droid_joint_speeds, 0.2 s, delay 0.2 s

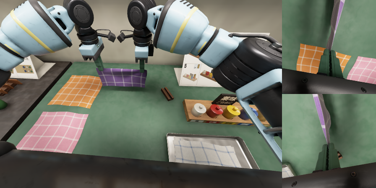R joints 124 0 -80 62 89 -101 -29, 575 26 173, 0 0 -100, 100 1 0, 2. L joints 123 37 -79 86 91 -103 -41, 572 226 174, -1 0 -100, -100 -1 1, 2. Torso joints 363. Base. Head 4 52. Camera 204 5 457, 61 4 -79, 7 -100 0

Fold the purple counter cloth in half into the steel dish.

[0.01, 0.07, 0.02, 0.16, 0.01, -0.01, 0.09, 0.97, 0.02, 0.03, 0.01, 0.10, 0.01, -0.02, 0.07, 0.98, 0.000, -0.050, -0.020, 0.00, 0.00, 0.00]
